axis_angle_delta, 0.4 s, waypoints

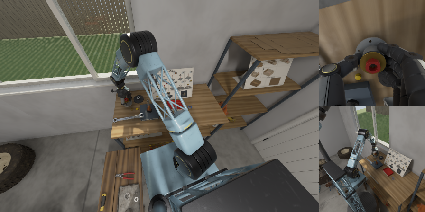R 739 264 56, 0 0 -100, 90 -43 0, 47, tips 0 -33 176, 30 19 176, 0 37 179, -30 21 177. Camera 10 179 855, 57 -20 -80, -33 -94 0

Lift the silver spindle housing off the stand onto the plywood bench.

position: 0.0 0.0 -0.1; rotation: -0.58 -0.29 0.76 0.5; gripper: 5.3; thumb: 0.0 -0.4 0.0; index: 0.0 0.5 0.0; middle: 0.0 0.4 0.0; ring: 0.0 0.5 0.0
